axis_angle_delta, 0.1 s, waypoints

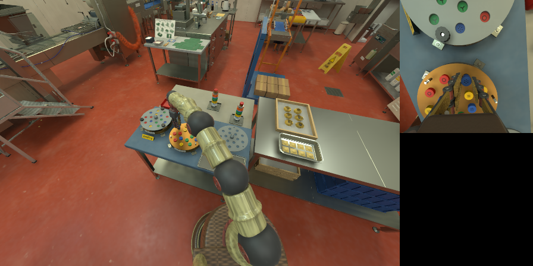R 774 348 949, 0 0 -100, 87 -50 1, 26. Camera 57 195 1764, 61 -2 -79, -2 -100 0

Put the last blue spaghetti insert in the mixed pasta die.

position: 0.0 0.0 -1.9; rotation: 0.72 -0.62 -0.33 0.4; gripper: 3.6
